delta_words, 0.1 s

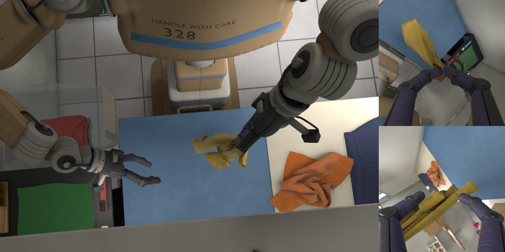R -104 869 -18, 78 60 -18, -41 71 57, 55, tips 0 -36 146, 0 35 146. L 107 628 54, -32 89 -31, -47 -44 -76, 0, tips 0 10 145, 0 -6 144. Base. Camera 1972, 0 99 12, 100 0 0

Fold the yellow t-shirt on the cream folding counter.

R right 2 up 1 away 4 tipaway 4 cw 2 tipright 2 open 1t500500500i500500500 L up 1 near 1 tipnear 2 cw 6 tipright 2t500488494i500516492 B500500500
